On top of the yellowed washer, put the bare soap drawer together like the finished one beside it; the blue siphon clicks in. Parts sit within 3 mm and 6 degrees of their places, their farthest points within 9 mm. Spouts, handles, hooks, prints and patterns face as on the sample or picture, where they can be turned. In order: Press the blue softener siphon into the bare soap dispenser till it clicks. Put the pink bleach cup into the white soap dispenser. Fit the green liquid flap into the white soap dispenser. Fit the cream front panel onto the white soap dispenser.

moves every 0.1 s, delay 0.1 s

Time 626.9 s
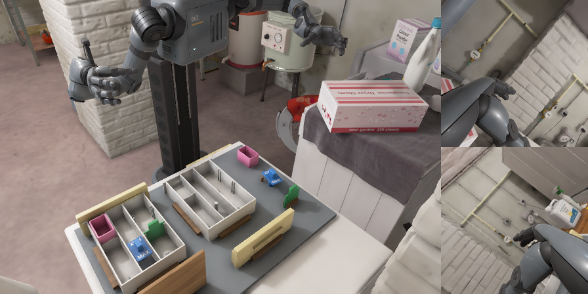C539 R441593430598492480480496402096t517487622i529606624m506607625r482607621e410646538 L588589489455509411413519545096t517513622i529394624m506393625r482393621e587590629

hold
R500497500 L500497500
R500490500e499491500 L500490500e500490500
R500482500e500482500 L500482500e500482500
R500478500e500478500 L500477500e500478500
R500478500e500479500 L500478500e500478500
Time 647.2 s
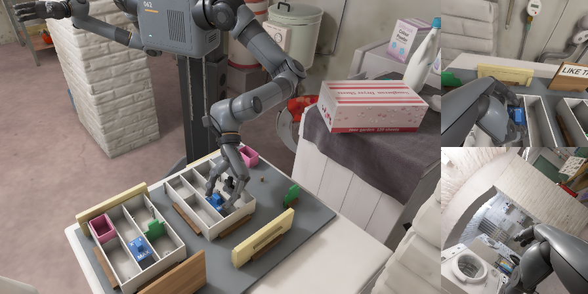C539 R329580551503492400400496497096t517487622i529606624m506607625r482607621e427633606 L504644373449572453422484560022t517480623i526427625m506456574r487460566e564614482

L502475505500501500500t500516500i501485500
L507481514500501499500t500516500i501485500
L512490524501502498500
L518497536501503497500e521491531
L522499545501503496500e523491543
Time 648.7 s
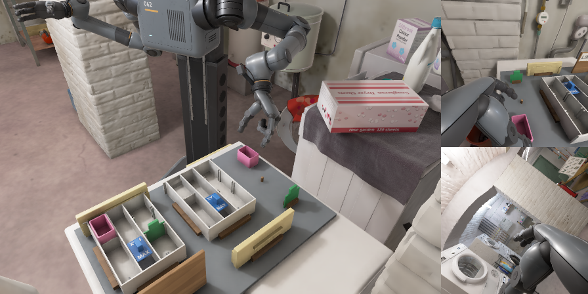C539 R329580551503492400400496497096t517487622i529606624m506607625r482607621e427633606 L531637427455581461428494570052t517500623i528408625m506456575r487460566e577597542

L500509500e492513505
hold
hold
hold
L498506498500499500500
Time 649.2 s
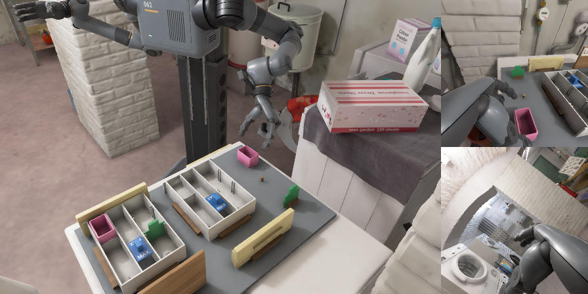C539 R329580551503492400400496497096t517487622i529606624m506607625r482607621e427633606 L531641428455581462429493570051t517500623i528408625m506456575r487460566e573602546

L496512495
L495516494500499499500
L494518494500499499500t500497500i500503500
L495515495t500491500i499508500
L496511496t500488500i499512500
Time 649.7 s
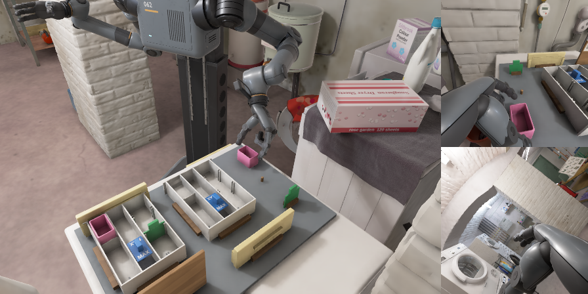C539 R329580551503493400400496497096t517487622i529606623m506607625r482607621e427633606 L529649426456581461428494569049t517499623i528409625m506456575r487460566e572607543

Lt500488500i499512500
Lt500499500i500502500
Lt501495500i500505500m500500498r500500499
Lt501490500i499510499m500500497r500500497
L500500500t501487499i499512498
Lm500500497r500500497
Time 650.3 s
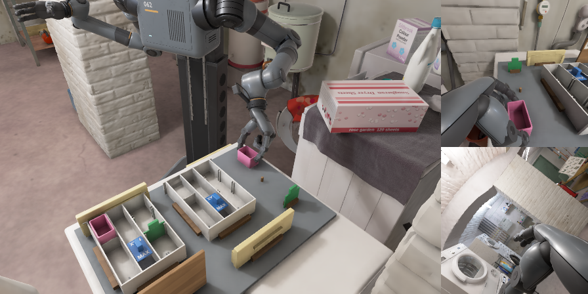C539 R329580551503493400400496497096t517487622i529606624m506607625r482607621e427633606 L528651425456581461427494569035t517490624i527419625m506456573r487460565e572608541

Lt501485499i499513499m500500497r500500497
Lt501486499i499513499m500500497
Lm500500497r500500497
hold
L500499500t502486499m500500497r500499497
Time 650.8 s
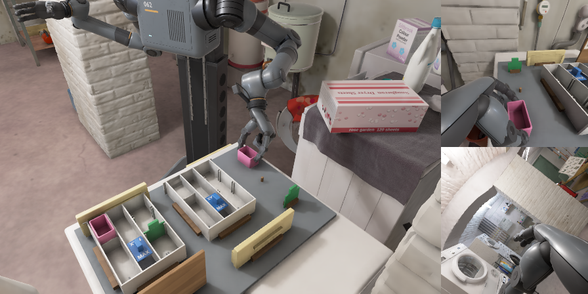C539 R329580551503492400400496497096t517487622i529606624m506607625r482607621e427633606 L528651425456581461427494569034t516489624i527419625m506456568r487460560e572608541

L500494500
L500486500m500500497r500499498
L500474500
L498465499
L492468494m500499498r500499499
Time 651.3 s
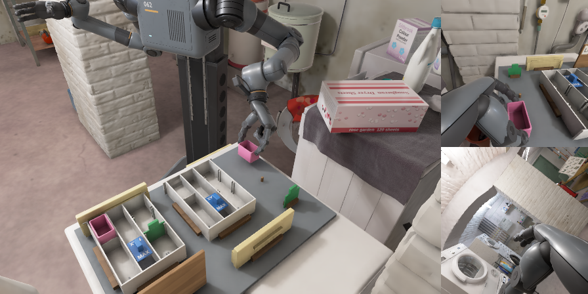C539 R329580551503492400400496497096t517487622i529606624m506607625r482607621e427633606 L528642425456581461427494569034t516489624i527419625m506456565r487459557e573607541

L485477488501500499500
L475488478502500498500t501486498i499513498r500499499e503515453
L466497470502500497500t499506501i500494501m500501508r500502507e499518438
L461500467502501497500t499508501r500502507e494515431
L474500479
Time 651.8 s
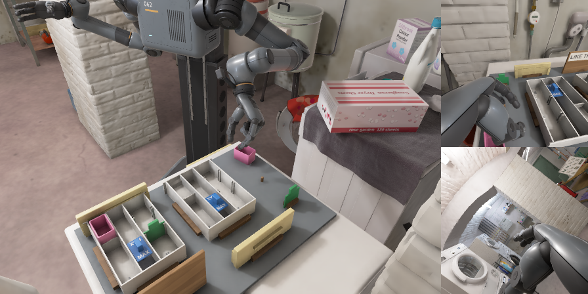C539 R329580551503493400400496497096t517487622i529606624m506607625r482607621e427633606 L515634414459583463427494569018t517478623i526430624m506456567r487459560e575611520

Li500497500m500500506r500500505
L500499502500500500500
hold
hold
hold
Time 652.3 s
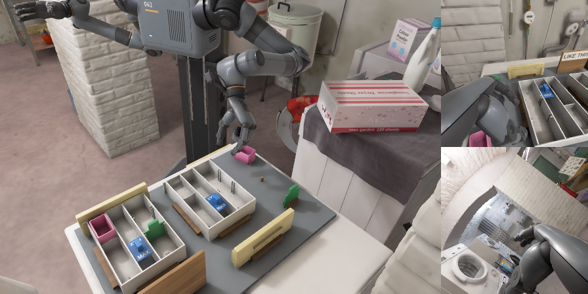C539 R329580551503492400400496497096t517487622i529606624m506607625r482607621e427633606 L511634411460584464428495569026t517483624i526424625m506457575r487460566e573613508

L502501500500499500500t500504500i500496500
L506501503500498500500t500509500i501491500
L511502506501497499500t500514500i501486500
L515504508501496499500t500513500i501487500
L517505511501495500500t500509500
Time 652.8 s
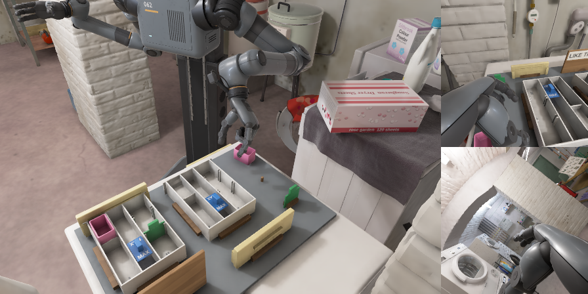C539 R329580551503492400400496497096t517487622i529606624m506607625r482607621e427633606 L514635413462585463425495566042t517494624i527413625m506457575r487460566e574613511

L518505515501494499500
L518505519501493499500e506490522
L516506521501493499500e508484521
L512506522501494499500e506486521
L510506522501494499500e505486520
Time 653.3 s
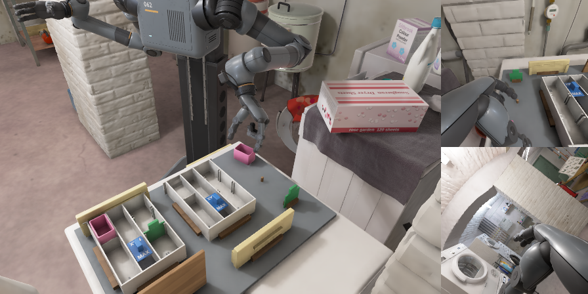C539 R329580551503492400400496497096t517487622i529606624m506607625r482607621e427633606 L524638422467586460418495557051t516500624i528408625m506457575r487460566e577608522

L507507518501495499500e517466505
L504509514501497499500e524445486
L502512508e516460486
L500512503e505487494
L500507501
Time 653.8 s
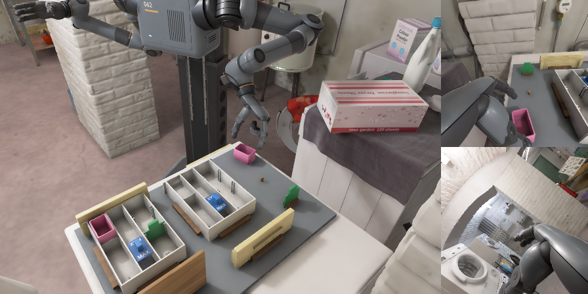C539 R329580551503492400400496497096t517487622i529606624m506607625r482607621e427633606 L527643430471586459414495551051t516500624i528408625m506457575r487460566e584590523

hold
L500500500
hold
hold
hold
L500504499
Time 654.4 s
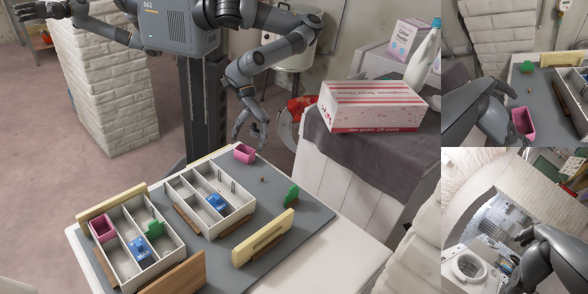C539 R329580551503493400400496497096t517487622i529606624m506607625r482607621e427633606 L527644430471587459414495551051t516500624i528408625m506457575r487460566e584590523

L499508498
L498511498
L497513497t501498500i500504500
L498511498t500492500i499509500
L499507499t500489500i499513500
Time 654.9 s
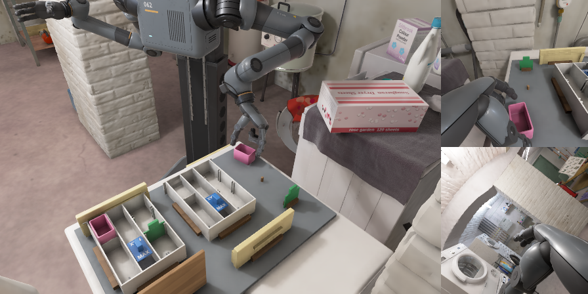C539 R329580551503493400400496497096t517487622i529606624m506607625r482607621e427633606 L526649429471587459414495551049t517499624i528410625m506457575r487460566e584591520

L499503500t500489500i499512500
Lt500490500i499505500
Lt501500500
Lt501494500i500508499m500500498r500500498
Lt501489499i499515498m500500497r500500497
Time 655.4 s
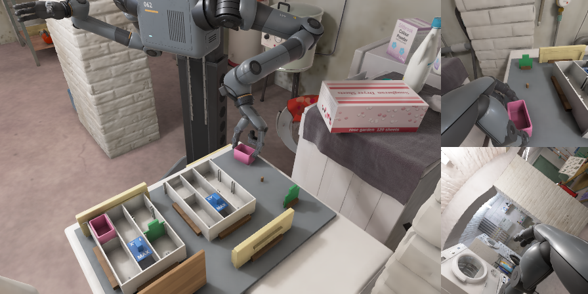C539 R329580551503493400400496497096t517487622i529606624m506607625r482607621e427633606 L525651428471587459414495551036t517491624i527419625m506457575r487460566e584592520

Lt501485499i499516498
Lt501484499i499516498m500500497r500500497
Lt502483499i499516498m500500497r500500497
Lm500500497
Lm500500497r500500497
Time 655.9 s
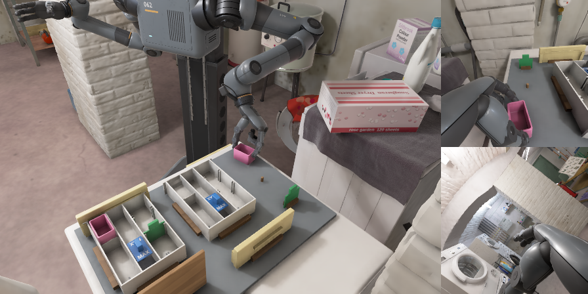C539 R329580551503492400400496497096t517487622i529606624m506607625r482607621e427633606 L525651428471587459414495551035t516490624i526421625m506457570r487459561e584592520

L500500499
L499497498t502483498m500500497r500499497
L498493496
L497485492m500500497r500499498
L495478489
L493473485
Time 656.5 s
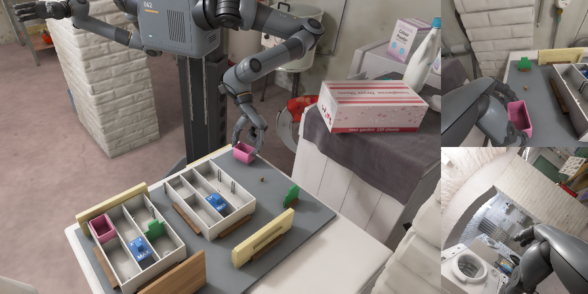C539 R329580551503492400400496497096t517487622i529606624m506607625r482607621e427633606 L525647427471587459414495551035t515490624i526421625m506457566r487458558e584592518

L490473482m500499499r500499499
L484478479501501499500
L478484476501503499500
L471492473502505498500e489500452
L466497471502506497500e483501447
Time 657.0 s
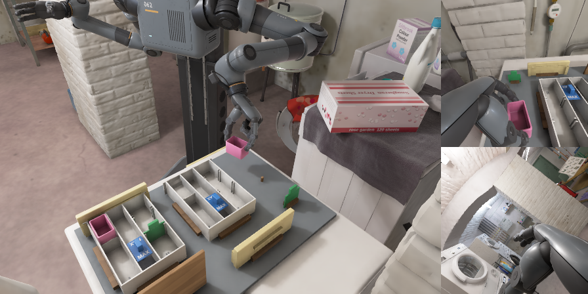C539 R329580551503492400400496497096t517487622i529606624m506607625r482607621e427633606 L517635416471587461415495553035t515490624i526421625m506456564r486457556e582592501

L465498470502506497500e479502449
L464498470503506498500e475508454
L463498470503506498500e471513458
L463499470502506498500e469515463
L464499471502506498500e469507465
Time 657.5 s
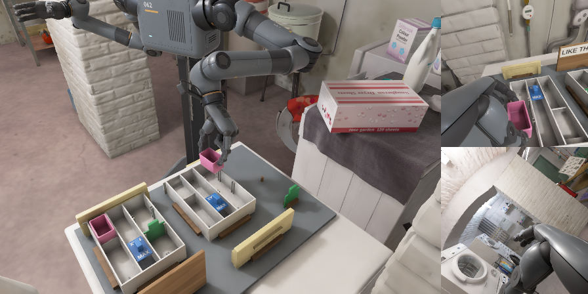C539 R329580551503493400400496497096t517487622i529606624m506607625r482607621e427633606 L498634400472591469421497562035t515490624i526421625m506456564r486457556e570595474

L466498472502506498500t504484499m500499499e469500467
L472498477502505498500e474501475
L479499484501503499500
L487502491500502500500
L495504495e496498496
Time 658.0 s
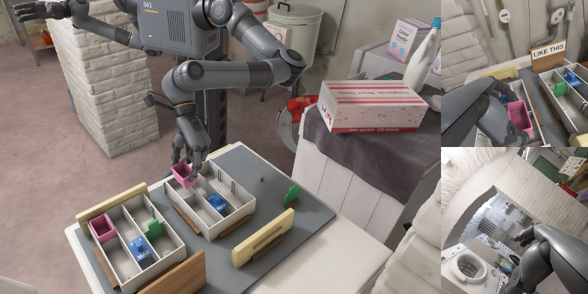C539 R329580551503493400400496497096t517487622i529606624m506607625r482607621e427633606 L481634387474593476427497568036t517490624i526421625m506455563r486457556e555598459

L499503498e500496498
hold
hold
hold
L500502501
L499505501
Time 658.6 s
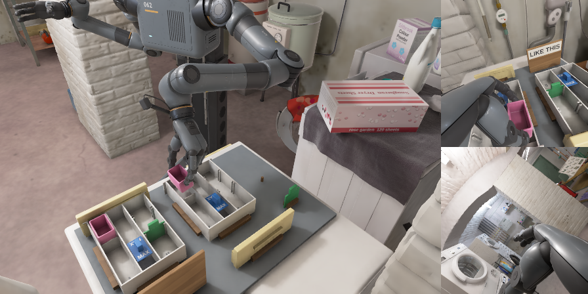C539 R329580551503492400400496497096t517487622i529606624m506607625r482607621e427633606 L480635386473593476428497569036t517490624i526421625m506455563r486457556e554597458

L497508499
L496510497499500501500
L500511499498499508500
L506510502497499514500
L506506502497500510500
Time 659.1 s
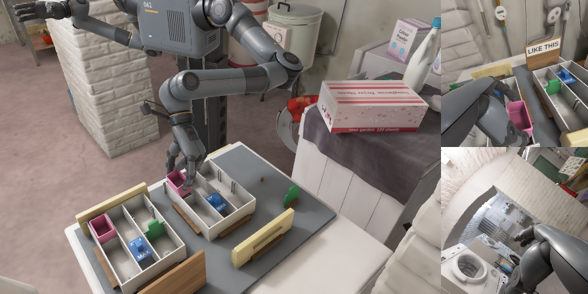C539 R329580551503493400400496497096t517487622i529606624m506607625r482607621e427633606 L479640385469591474428495569036t517490624i526421625m506455563r486457556e554599459

hold
L500500500
hold
hold
L503500499500500501500
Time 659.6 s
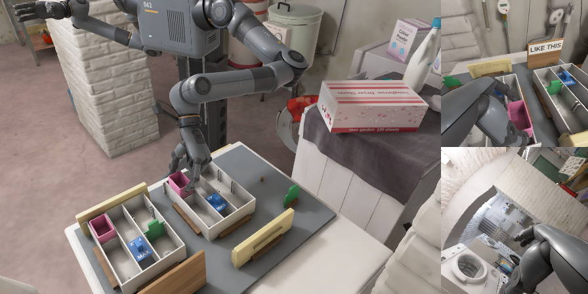C539 R329580551503493400400496497096t517487622i529606623m506607625r482607621e426633606 L480641386461588472428490569036t517490624i526421625m506455563r486457556e558600463

L504502499499500502500
L502505500497500501500
L499508501496500498500t501483498
L498508502496500497500
L498507502
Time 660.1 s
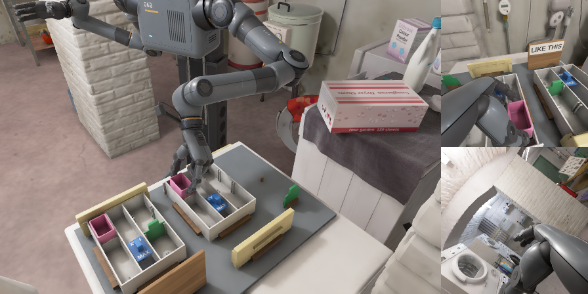C539 R329580551503492400400496497096t517487622i529606624m506607625r482607621e427633606 L481643385461586469428492569036t517490624i526421625m506455563r486457556e559600464

L499505501499500499500
L500503501
hold
hold
hold
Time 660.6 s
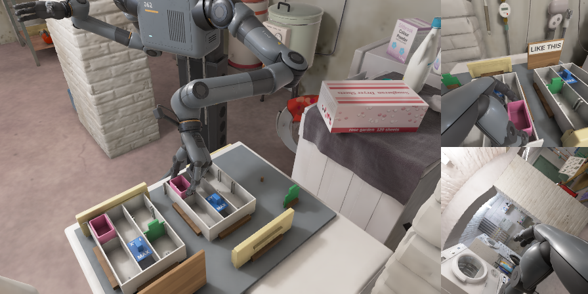C539 R329580551503492400400496497096t517487622i529606624m506607625r482607621e427633606 L480645386462586467428495569035t516490623i526421625m506455563r486457556e558601464

Lt501492500i499509499
L500501500t501500500i500501500
Lt500501500i500499500
Lt500502500i500499500
Lt499503500i500499500
Lt499504500i500498500
Lt500510500i501491500m500501504r500501504
Lt500512500i501491500m500500506r500501505
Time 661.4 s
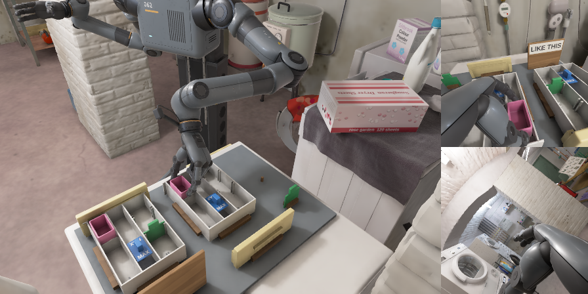C539 R329580551503492400400496497096t517487622i529606624m506607625r482607621e427633606 L480645386462586467428495569038t516491623i527417625m506455563r486457556e558601464

Lt500513500i500494500m500500506r500501505
Lt500510499m500500506r500501505
L499499500t500508499m500501505r500501505
L499498500m500501504r500501504
L499497500m500501503
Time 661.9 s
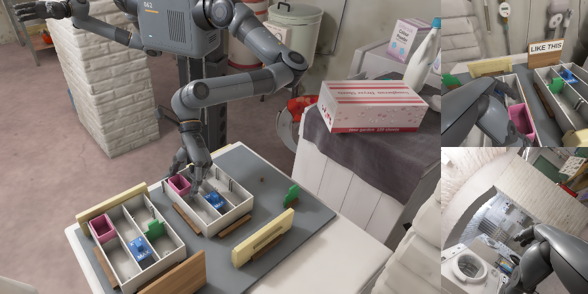C539 R329580551503492400400496497096t517487622i529606624m506607625r482607621e426633606 L481645386462586467428495569051t517500624i528409625m506456572r487459564e559601464

L500496500r500500501
L500493500t500502499m500500501
L500488500t500497500
L500485500t500494501
L500483500t500494501e501497499
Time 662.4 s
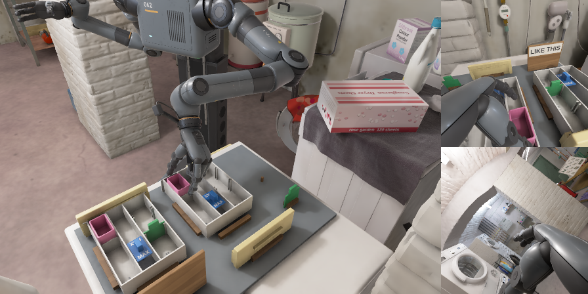C539 R329580551503492400400496497096t517487622i529606624m506607625r482607621e427633606 L480642386462586467428495569055t517504623i528409625m506456575r487460566e559599463

L500484500
L500488500t500498500
L500492499
hold
L501499500
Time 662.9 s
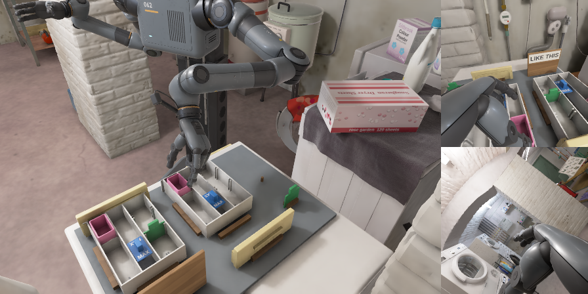C539 R329580551503492400400496497096t517487622i529606624m506607625r482607621e426633606 L480634386462586467428495569049t517498624i528409625m506456575r487460566e559597462

hold
hold
Lm500500501
Lt500504500i500496500m500499511
Lt500509500i501490500m500490532
Lt500513499i501489500m500462546
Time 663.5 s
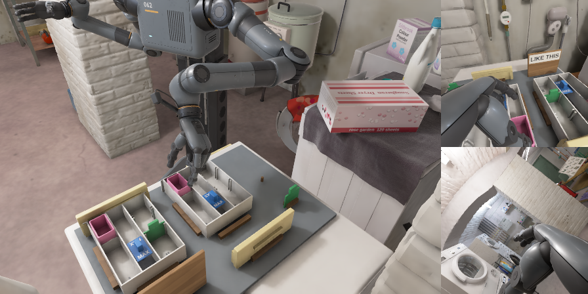C539 R329580551503493400400496497096t517487622i529606624m506607625r482607621e426633606 L481634386462586467428495569050t517499624i528408625m506457578r487460566e559597462

Lt500511498i501490498m500440536
Lm500447517
Lm500473501
Lm500490499
hold
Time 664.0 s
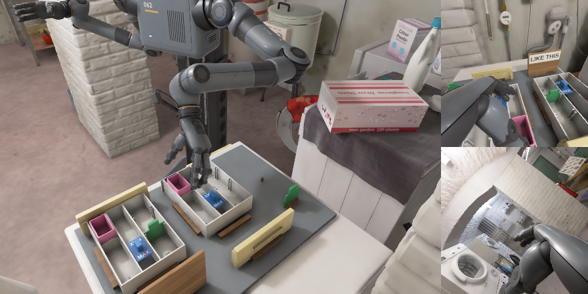C539 R329580551503493400400496497096t517487622i529606624m506607625r482607621e426633606 L481634386462586467428495569096t517513622i529395624m506396625r487460566e559597462

L502499500t500498500i500501500m500501500
L507498499501500501500t500493502i500503501m500505501r500500499
L517495498t500496501i500504501m500504500r500500501
L527492497501501501500
L537490497502502502500t500497501i500505501m500503500r500500501e525478520
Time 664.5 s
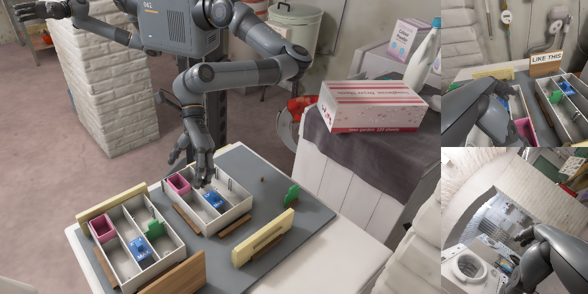C539 R329580551503493400400496497096t517487622i529606624m506607625r482607621e426633606 L484633385461586467428494569095t517508623i529397624m506398625r487460566e562595464

L544489497502502503500t500493501i500502500m500502500r500500499e528474526
L547490497501503503500t500496500i500502500m500502500r500500499e526474529
L547491497500503502500t500499500e523481531
L546494498500502501500t500496500i500502500m500503500
L546498498499502501500t500498500m500502500r500500501
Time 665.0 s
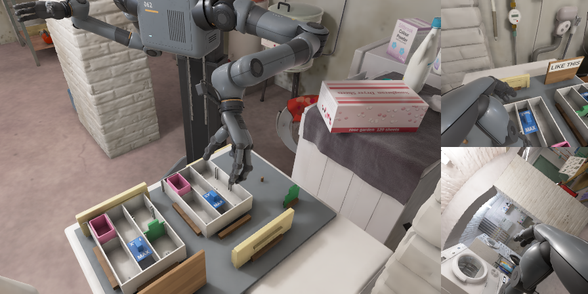C539 R329580551503492400400496497096t517487622i529606624m506607625r482607621e427633606 L508628384456585471432490573086t517503624i528401625m506400625r487460566e576582478

L546500499498502502500t500496500i500504500m500505500
L546503500497502502500t500496500i500504500m500505500
L546505500496502501500i499509500m500505500
L545507501495502500500t500496500i500504500m500505500
L542509502494502500500t500496500i500504500m500505500
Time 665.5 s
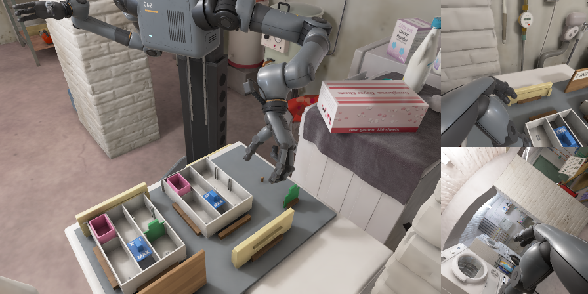C539 R329580551503492400400496497096t517487622i529606624m506607625r482607621e427633606 L533628383453583470436491576074t517498624i528408625m506407625r487460567e583585495

L540512503494502500500i500503500m500505500
L536512503494501500500t500496500m500505500
L530511503495501500500i500504500m500505500
L520508502496501500500t500492500i500504500m500505500
L509506501t500497500i500504500m500505500
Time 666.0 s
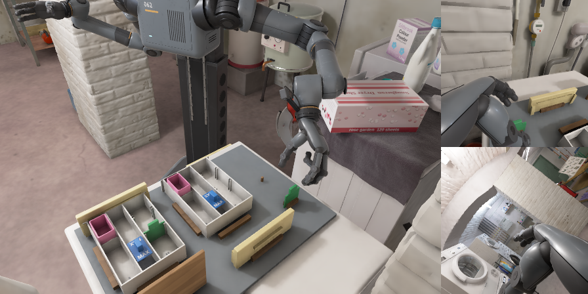C539 R329580551503492400400496497096t517487622i529606624m506607625r482607621e427633606 L554634384451579463439499579062t517493624i527414625m506414625r487460567e584590508

L503505500t500497500i500504500m500505500
Lt500497500i500504500
L500500500i500504500
Li500502500m500502500r500500499
Lm500501500
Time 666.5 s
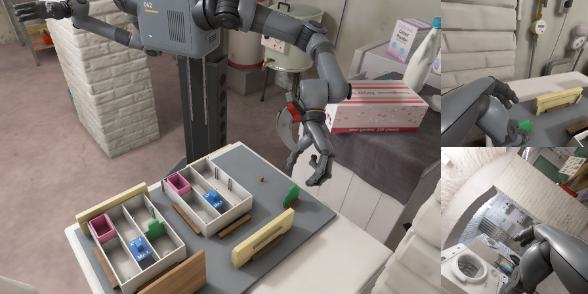C539 R329580551503493400400496497096t517487622i529606624m506607625r482607621e427633606 L556635385451578462439500579050t517487624i527420625m506420625r487460567e584592509

L498503499i500501500e498506499
L496508497499501499500t500492499i500505499m500504499r500500499e498506498
L494513495498501499500t500498500i500502500m500502500r500500501e498506496
L493517495499500499500t500495500i500504500m500504500r500500501e497508494
L493517495t500496500i500504500m500504500
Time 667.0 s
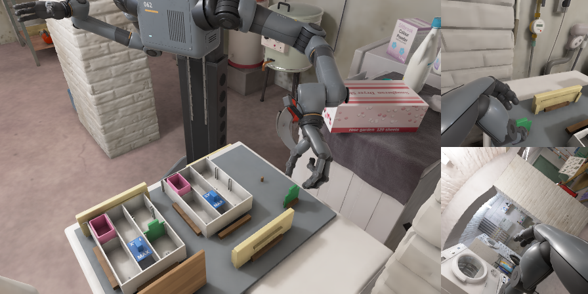C539 R329580551503492400400496497096t517487622i529606624m506607625r482607621e427633606 L555639383452578461440502580042t517482623i526424624m506424624r487460566e583594508

L495513496i500505500m500505500
L497508498t500496500i500505500m500505500
Lt500496500i500505500m500504500
Li500505500m500505500
Lt500496500i500505500m500505500
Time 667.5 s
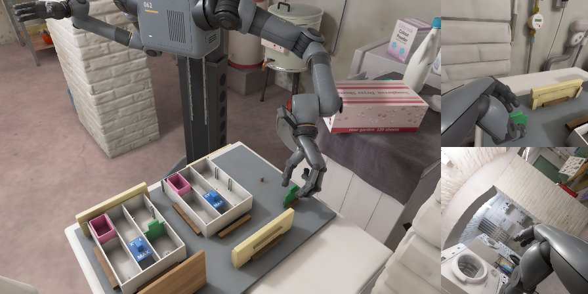C539 R329580551503493400400496497096t517487622i529606624m506607625r482607621e426633606 L552645382452579461439503579031t517477624i526430625m506430624r487460567e582597506

Lt500496500i500505500m500505500
Lt500496500i500505500m500505500
Lt500496500i500505500m500505500
Lt500495500i500505500m500505500
Lt500495500i499505500m500505500
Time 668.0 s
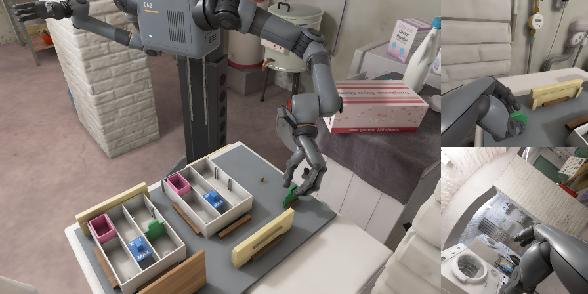C539 R329580551503493400400496497096t517487622i529606624m506607625r482607621e426633606 L553645382452579461439503579018t517472624i525438625m506438624r487460567e582597506

Lt499495500i499506500m500505500
Lt499495500i499506500m500505500
Lt500495500i499506500m500505500
Lt500498499i500503499m500501499
Lt502488496i499507497m500505497r500500498
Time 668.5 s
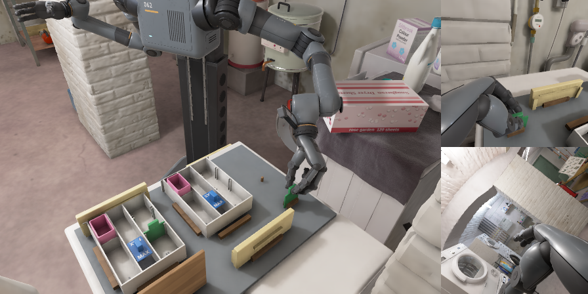C539 R329580551503493400400496497096t517487622i529606624m506607625r482607621e426633606 L553645382452579461439503579005t516466624i524444626m506444625r487460567e582597506

Lt503477490i499512494m500510494r500500497
L500497500t504472488i499515493m500513493
L500490500r500500497
L500480500r500500497
L499469500r500500497
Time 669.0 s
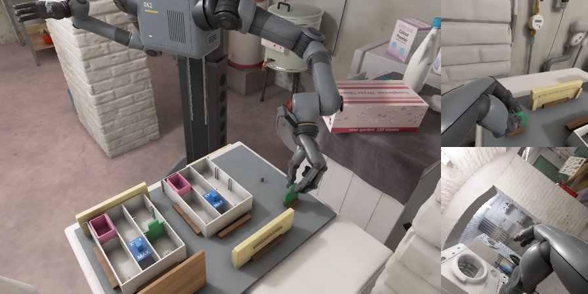C539 R329580551503493400400496497096t517487622i529606624m506607625r482607621e426633606 L553643382452579461439503579002t517464623i524445625m506445624r487460564e582596506

L495466501r500500497
L487472502500500499500
L476483503r500499497
L463492504501500498500
L453498506502499497500
